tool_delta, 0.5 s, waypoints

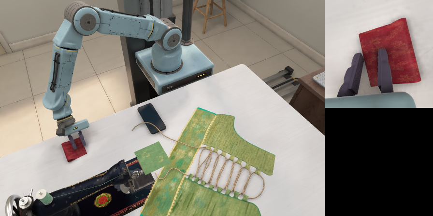R -368 842 507, 30 74 -60, -90 1 -44, 26. Camera 858, -2 77 64, 100 2 0

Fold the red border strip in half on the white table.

R529486482500500500500
